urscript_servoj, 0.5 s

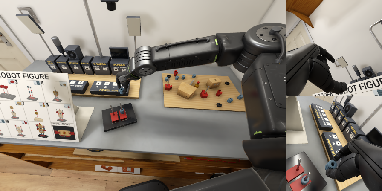R joints 108 34 -108 111 75 -46 62, 501 -2 983, -10 18 -98, 88 48 0, 7, tips 12 26 105, 13 54 105, 6 37 57, -8 34 51, -17 33 47. L joints 141 110 -116 137 47 -39 55, 460 362 1176, 78 -19 -60, -62 -13 -77, 36, tips 13 -6 104, 13 -73 105, 5 -37 62, -8 -34 55, -18 -33 50. Torso joints 680. Base. Head -12 48. Camera 130 -16 1349, 65 -14 -74, -21 -98 0
servoj([1.8783, 0.5885, -1.8898, 1.9408, 1.3055, -0.7970, 1.0842]) # right
rq_move(232) # right
set_thumb([0.012, 0.026, 0.105]) # right
set_index([0.013, 0.054, 0.105]) # right
set_middle([0.006, 0.037, 0.057]) # right
set_ring([-0.008, 0.034, 0.051]) # right
set_little([-0.017, 0.033, 0.047]) # right
servoj([2.4582, 1.9232, -2.0177, 2.3943, 0.8272, -0.6780, 0.9539]) # left
rq_move(140) # left
set_thumb([0.013, -0.006, 0.104]) # left
set_index([0.013, -0.073, 0.105]) # left
set_middle([0.005, -0.037, 0.062]) # left
set_ring([-0.008, -0.034, 0.055]) # left
set_little([-0.018, -0.033, 0.050]) # left
set_torso([0.680])
set_base([0.000, 0.000, 0.0000])
set_head([-0.2166, 0.8370])

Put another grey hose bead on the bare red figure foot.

servoj([1.8495, 0.4754, -1.8682, 1.9556, 1.2843, -0.7717, 1.1021]) # right
rq_move(255) # right
set_thumb([0.013, 0.032, 0.103]) # right
set_index([0.014, 0.047, 0.104]) # right
set_middle([0.006, 0.037, 0.058]) # right
set_ring([-0.008, 0.035, 0.051]) # right
servoj([2.4593, 1.9209, -2.0148, 2.3944, 0.8308, -0.6805, 0.9538]) # left
rq_move(139) # left
set_index([0.013, -0.072, 0.105]) # left
set_middle([0.005, -0.037, 0.063]) # left
set_ring([-0.008, -0.034, 0.054]) # left
set_torso([0.679])
set_base([0.000, 0.000, -0.0005])
